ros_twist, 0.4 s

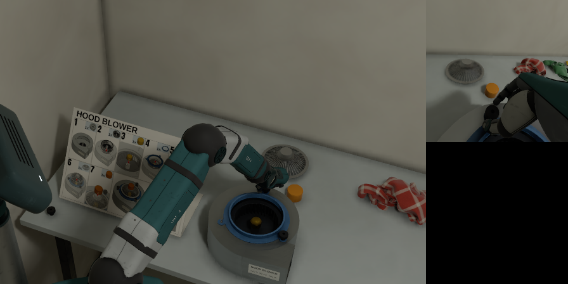R 536 -455 132, 33 17 -93, 26 -96 -8, 19, tips 15 23 124, 16 71 125, 6 43 74. Base. Camera -757 -41 1569, 72 -13 -68, -15 -99 4

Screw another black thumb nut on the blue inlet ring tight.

twist: {linear: {x: 0.004, y: 0.001, z: 0.002}, angular: {x: -0.33, y: 0.69, z: 1.11}}
gripper: {position: 0.019}
thumb: {thumb_x: 0.000, thumb_y: 0.000, thumb_z: 0.000}
index: {index_x: 0.000, index_y: 0.000, index_z: 0.000}
middle: {middle_x: 0.000, middle_y: 0.000, middle_z: 0.003}
cmd_vel: {linear: {x: 0.000, y: 0.000}, angular: {z: 0.000}}
